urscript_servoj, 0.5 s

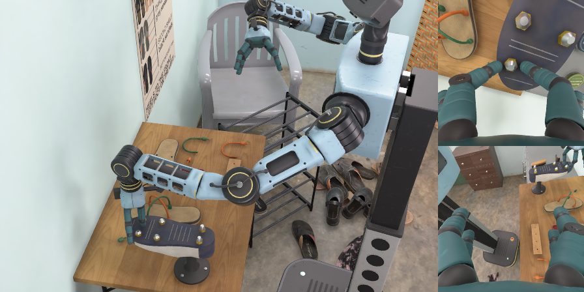R joints 48 51 -34 108 -55 88 -135, 389 -101 418, -30 80 -51, 95 24 -19, 112, tips 19 -66 131, 19 66 131, -19 66 131, -19 -66 131. L joints 53 40 -35 54 -129 94 119, 568 427 184, 0 0 -100, -50 87 0, 23, tips 19 20 132, 19 -20 132, -19 -92 115, -19 92 115. Torso joints 866. Base. Camera -13 1266 1341, 27 -70 -66, -93 -37 0
servoj([0.8389, 0.8881, -0.6013, 1.8911, -0.9670, 1.5321, -2.3568]) # right
rq_move(0) # right
set_thumb([0.019, -0.066, 0.131]) # right
set_index([0.019, 0.066, 0.131]) # right
set_middle([-0.019, 0.066, 0.131]) # right
set_ring([-0.019, -0.066, 0.131]) # right
servoj([0.9285, 0.6953, -0.6147, 0.9396, -2.2474, 1.6452, 2.0737]) # left
rq_move(202) # left
set_thumb([0.019, 0.020, 0.132]) # left
set_index([0.019, -0.020, 0.132]) # left
set_middle([-0.019, -0.092, 0.115]) # left
set_ring([-0.019, 0.092, 0.115]) # left
set_torso([0.866])
set_base([0.000, 0.000, 0.0000])

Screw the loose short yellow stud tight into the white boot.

servoj([0.8399, 0.8874, -0.6016, 1.8899, -0.9670, 1.5328, -2.3566]) # right
servoj([0.8516, 0.6858, -0.4742, 0.9891, -2.3348, 1.6876, 2.7566]) # left
rq_move(201) # left
set_ring([-0.019, 0.091, 0.116]) # left
set_base([0.000, 0.000, 0.0003])
